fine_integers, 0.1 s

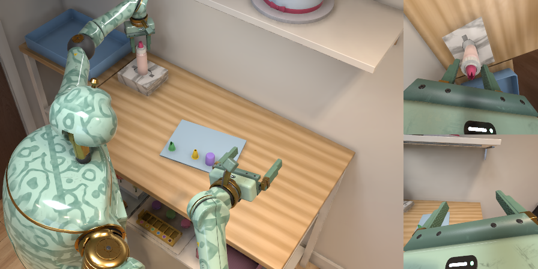R 476 -178 463, 80 59 -11, 59 -76 26, 110. L 401 701 171, 0 0 -100, -100 2 0, 50. Base. Camera 87 -813 1345, 24 63 -74, 94 -33 3
47566,-17776,46311,-19597,-9455,-19138,11000,40069,70077,17068,21994,-22390,-37,5028,0,0,0

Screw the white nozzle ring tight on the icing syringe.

47564,-17762,46309,-19593,-9456,-19142,11000,40047,70020,17015,26387,-16980,-31,5028,-7,-3,-2
